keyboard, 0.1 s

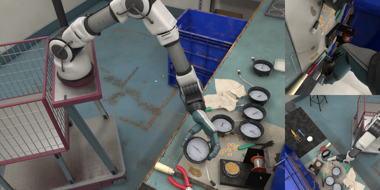R 135 800 520, -49 31 -81, 87 18 -46, 83, tips 15 -3 124, 21 95 125, 4 95 125, -12 94 122. Camera 1650, -5 70 71, 100 7 0

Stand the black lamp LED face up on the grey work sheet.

> f6 x15
